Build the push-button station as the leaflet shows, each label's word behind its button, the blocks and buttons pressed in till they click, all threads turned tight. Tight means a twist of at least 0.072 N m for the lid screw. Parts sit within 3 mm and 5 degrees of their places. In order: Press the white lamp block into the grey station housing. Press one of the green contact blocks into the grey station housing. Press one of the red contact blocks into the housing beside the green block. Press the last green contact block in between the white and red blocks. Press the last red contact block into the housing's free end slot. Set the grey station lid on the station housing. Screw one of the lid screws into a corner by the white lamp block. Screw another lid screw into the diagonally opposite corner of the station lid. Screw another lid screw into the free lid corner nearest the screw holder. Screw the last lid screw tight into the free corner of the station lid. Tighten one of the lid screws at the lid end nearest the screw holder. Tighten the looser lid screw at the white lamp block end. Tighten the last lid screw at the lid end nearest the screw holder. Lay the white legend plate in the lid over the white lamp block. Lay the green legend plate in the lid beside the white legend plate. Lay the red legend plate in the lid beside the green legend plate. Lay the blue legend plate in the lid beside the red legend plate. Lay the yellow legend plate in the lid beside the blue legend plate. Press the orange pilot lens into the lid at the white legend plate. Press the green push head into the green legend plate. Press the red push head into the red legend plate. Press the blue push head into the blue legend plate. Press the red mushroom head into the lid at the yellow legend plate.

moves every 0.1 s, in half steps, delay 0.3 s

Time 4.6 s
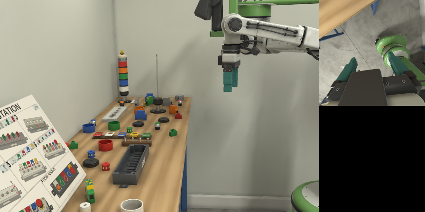C514 R564562557500600500540500592094e643521542

hold
B500501500
B500504501
B500508502
B501512503
B501516504
B501520505
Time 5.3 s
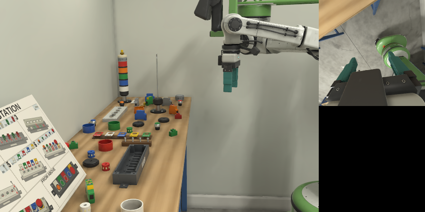C514 R564562555500600500539500592094e643521540

B501524506
B501528507
B501531507
B501534508
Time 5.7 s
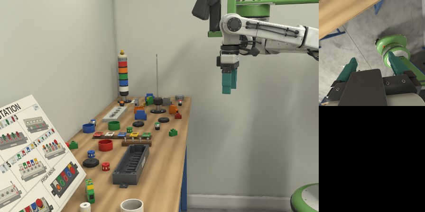C514 R560562546500600500538500592094e640521532

B501537509
B501540510
B501543510
B501545511
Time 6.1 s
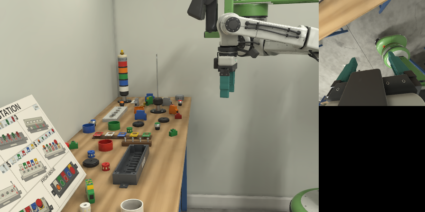C514 R555562526500600500535500594094e635521517

B501547511
B502549512
B502551512
B501552513
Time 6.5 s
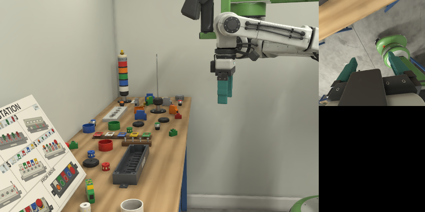C514 R549562507500600500532500595094e629521497

B501553513
B502554513
B502555513
B501555513
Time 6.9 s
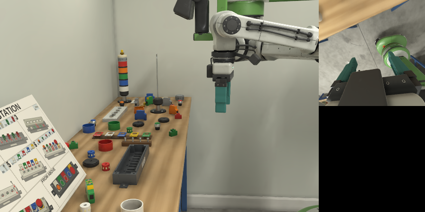C514 R543562480500600500529500596094e623521474

B501555513
B502555513
B502554513
B501552513
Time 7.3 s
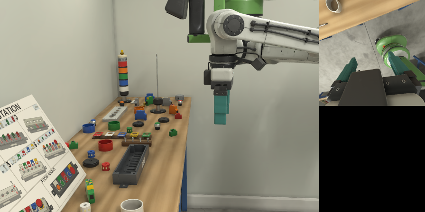C514 R537562452500600500525500597094e618521449

B501551513
B502550512
B502548512
B501546511
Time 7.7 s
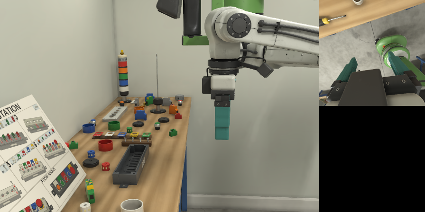C514 R533562425500600500521500598094e614521425

B501544510
B501541510
B501538510
B501535509
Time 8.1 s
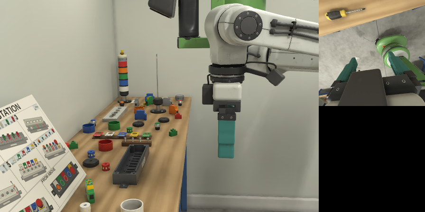C514 R530562398500600500517500599094e611521404

B501532507
B501528506
B501525506
B501521506
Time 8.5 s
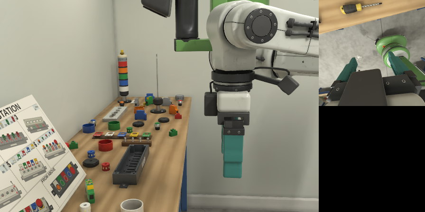C514 R529562380500600500514500599094e609521388

B501517504
B501514503
B500510502
B500506502
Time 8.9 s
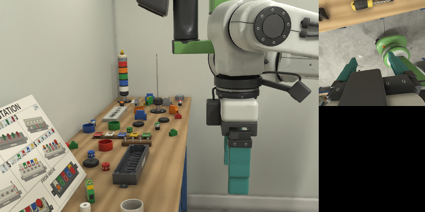C514 R528562371500600500513500599094e609521378

hold
hold
hold
hold
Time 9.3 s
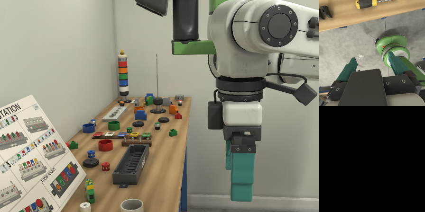C514 R528562367500600500512500599094e608521375

hold
Re496514496
Re494534494
Re490542492
R498500500500500500460e490536492
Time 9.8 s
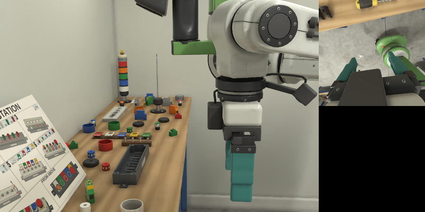C514 R528562367500600500512500599094e608522375

R484504498500496500460e484508486
R464508493500492500460e473470477
R444514487500486500500e461448465
R428520484500480500500e443456455
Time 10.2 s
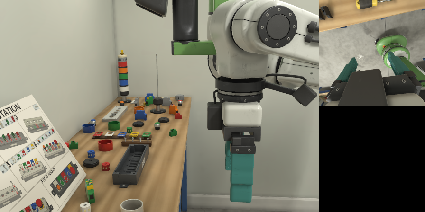C514 R527562367500600500511500599094e605528373

R414522480500470500460e425478448
R402526478500464500460e409498444
R395528476500458502460e401508448
R393528476498454502467e399508456
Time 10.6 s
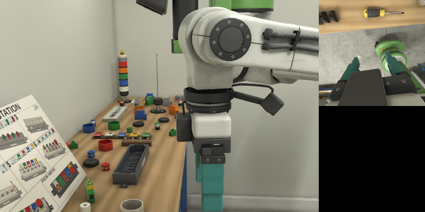C514 R512566364501600500496500600071e593519363

R393528476498452500500e395508462
R393528476500450500500e393508470
R393528476500448502500
R393528476498448502500
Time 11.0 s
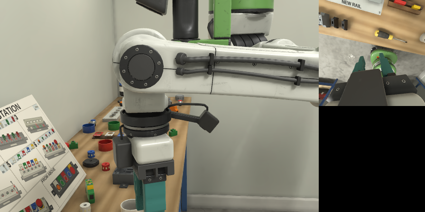C514 R489572359501600500463500593035e570521353

R393528476498448502500
R395530476500448502500e396514498
R395532476500450500500e396512504
R393532476498454500500e396526512
